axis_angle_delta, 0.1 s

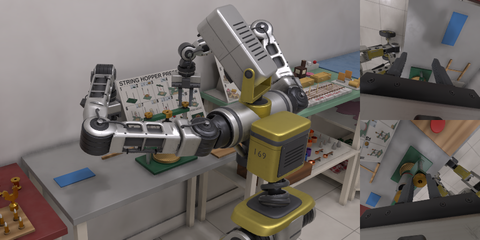R 418 -47 236, 0 0 -100, -68 -73 0, 28. L 384 332 231, 0 0 -100, 100 -6 0, 59. Base. Camera -699 970 854, 68 -60 -42, -65 -76 3

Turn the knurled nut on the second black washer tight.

right rotation: 0.00 0.00 -1.00 26.0; gripper: 0.0
left position: 0.0 0.0 0.0; rotation: 0.49 0.72 0.50 0.1
